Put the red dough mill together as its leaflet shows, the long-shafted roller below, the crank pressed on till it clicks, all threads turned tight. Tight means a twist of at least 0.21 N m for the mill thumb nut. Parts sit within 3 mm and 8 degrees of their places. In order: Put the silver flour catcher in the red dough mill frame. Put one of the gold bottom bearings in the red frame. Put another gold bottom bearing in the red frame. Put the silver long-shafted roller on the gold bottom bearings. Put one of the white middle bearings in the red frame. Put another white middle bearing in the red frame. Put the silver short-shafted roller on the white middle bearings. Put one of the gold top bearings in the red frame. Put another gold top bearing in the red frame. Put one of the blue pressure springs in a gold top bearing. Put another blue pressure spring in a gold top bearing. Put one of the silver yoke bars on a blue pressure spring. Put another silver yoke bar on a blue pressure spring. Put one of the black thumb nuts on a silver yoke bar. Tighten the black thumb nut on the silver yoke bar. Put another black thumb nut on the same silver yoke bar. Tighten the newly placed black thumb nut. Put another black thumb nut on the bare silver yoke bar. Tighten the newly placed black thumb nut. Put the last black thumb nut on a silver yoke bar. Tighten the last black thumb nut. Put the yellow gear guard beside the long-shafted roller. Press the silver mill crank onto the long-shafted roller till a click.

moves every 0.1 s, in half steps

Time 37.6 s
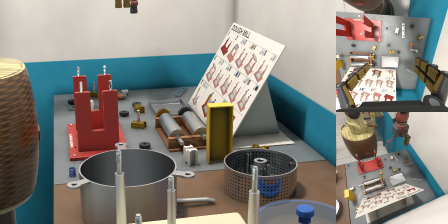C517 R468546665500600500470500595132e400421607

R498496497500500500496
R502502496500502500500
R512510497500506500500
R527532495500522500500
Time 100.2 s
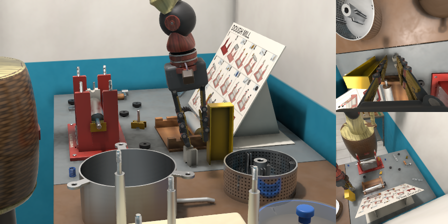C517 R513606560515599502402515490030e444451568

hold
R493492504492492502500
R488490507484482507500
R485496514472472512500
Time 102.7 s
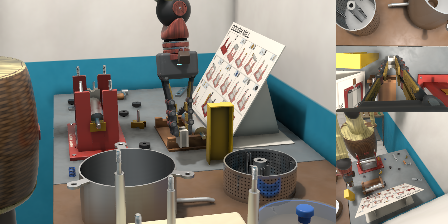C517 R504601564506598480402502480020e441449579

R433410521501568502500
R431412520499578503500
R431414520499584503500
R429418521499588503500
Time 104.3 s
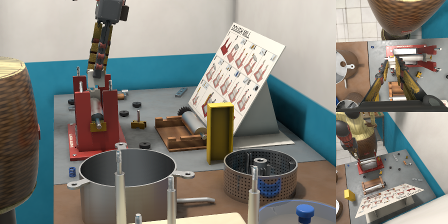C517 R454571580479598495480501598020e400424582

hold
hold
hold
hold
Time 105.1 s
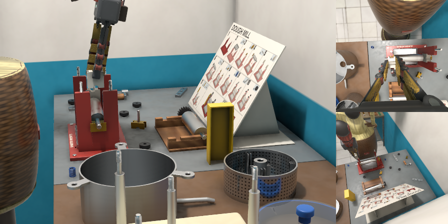C517 R454571580480598495480501598020e400424582

hold
hold
hold
R497502499
R498508497502502499500
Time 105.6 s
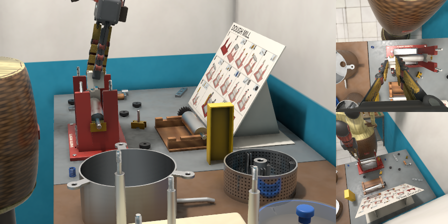C517 R454571580480598495480501598020e400424582

R498512497
R499510498
R500508500
R499506498
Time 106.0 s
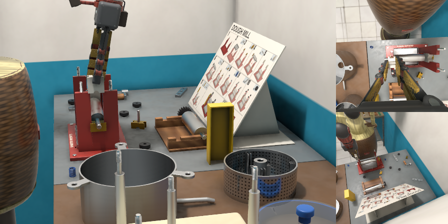C517 R454574579480598496481500598020e402425582

hold
hold
hold
R497508499
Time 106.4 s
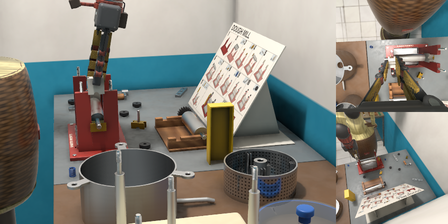C517 R454575579480598496481500598020e403425582

R497522499
R499536498
R499546498
R499550498
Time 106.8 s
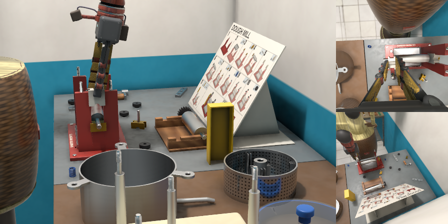C517 R454584579479598496481500598020e409429582

R496548498
R498538497
R498528497
R499518498
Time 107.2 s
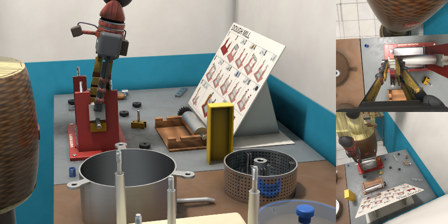C517 R454592579480598496481500598020e416433582

R499512498
hold
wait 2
R498498497500500500513
hold
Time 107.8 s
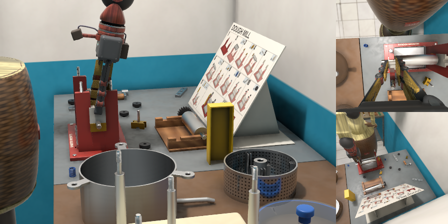C517 R454593579480598496481500598020e417434582

hold
hold
hold
R498496501
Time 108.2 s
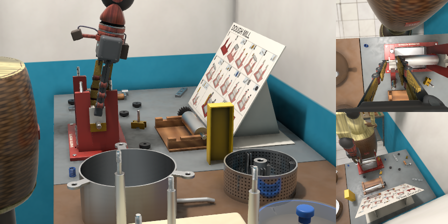C517 R454593579480598496481500598033e418434582

hold
hold
hold
R502482499
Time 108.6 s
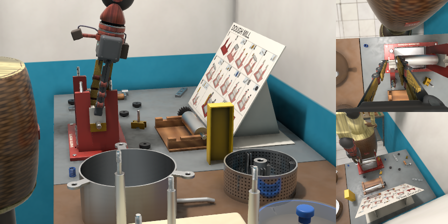C517 R454593579480598496481500598033e417434582

R504464500
R511436503
R516414504
R522400506500498500500
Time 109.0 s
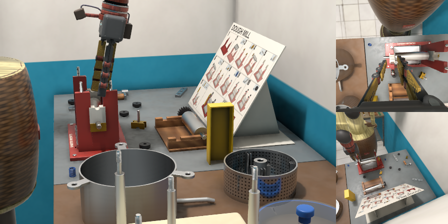C517 R457579580480598496481500598033e409429582

R529404510500492500517
R555438526501472497500
R579478539502452496500
R590510546504436495500
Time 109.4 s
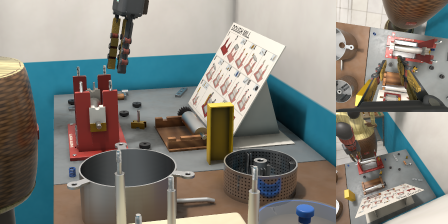C517 R470568586484598492457500590039e407425584

R589528547507426491500
R580538545508420490500
R574540542510418489500
R573544540511416491500
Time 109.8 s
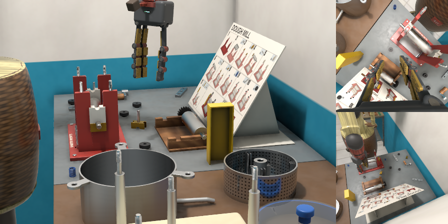C517 R488577596494599491414500551050e419431589

R573548540512418493500
R574554542511420496500
R575558544512424497500
R574560542511436498500
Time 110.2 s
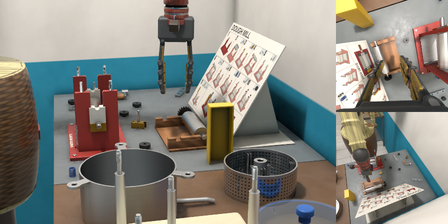C517 R504589605499600497400499497050e433441593

R566562537508450498500
R551558530505470497500
R535552519
R517536509
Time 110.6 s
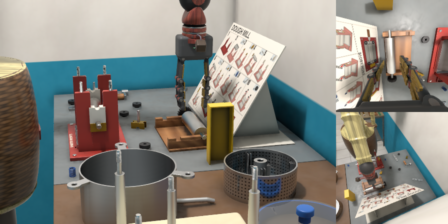C517 R515601611499600500402499479050e445453597

R504524502
hold
R497502499
hold
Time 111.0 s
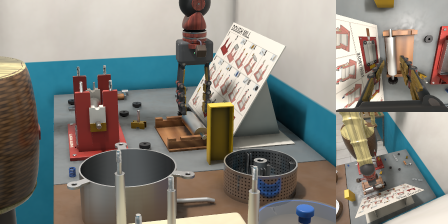C517 R515603611500600500402500479050e447455597

hold
R499512498
R497528499
R496540500
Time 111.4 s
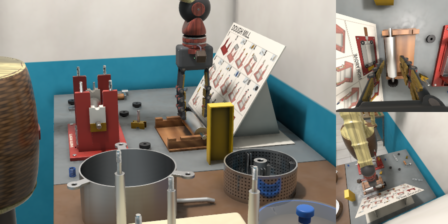C517 R515608611500600500402500479050e449457597

R498540501
R499532498
R499522498
R499510498
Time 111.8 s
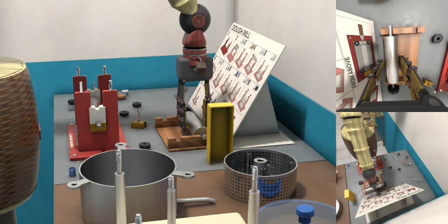C517 R515615611500600500402500479050e452462598

hold
hold
R497496499502498499480
hold
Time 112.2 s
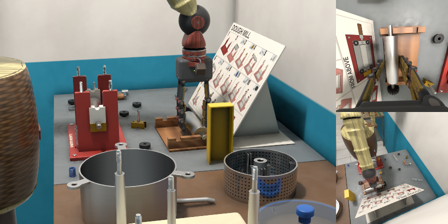C517 R515615611500600501402500478050e452462598

hold
hold
hold
hold
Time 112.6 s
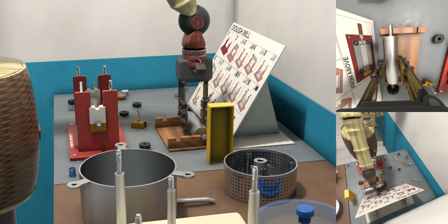C517 R515615611500600501402500478039e452462598

hold
hold
hold
hold
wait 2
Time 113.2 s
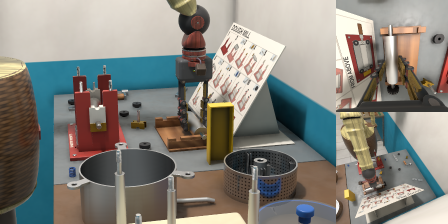C517 R515615611500600501402500478039e452462598

R499480498
R496460498
R486428497
R469402495499502498500
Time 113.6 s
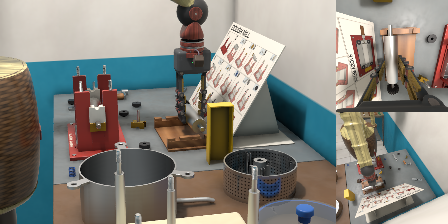C517 R513607611500600501402500478039e448457597

R449390493
R434396490
R425408491
R421416489501500502500
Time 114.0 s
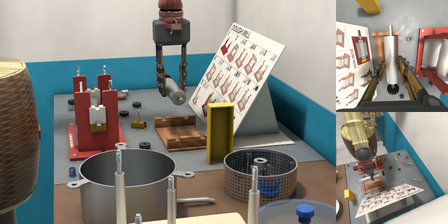C517 R498588609501600500402501479039e432441595

R419420490
R416420487
R413424487
R411428488501502502500
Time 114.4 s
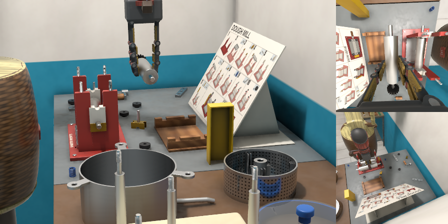C517 R480574607501600501402501479039e412428591

R407434485
R405444485
R400462485
R399486486
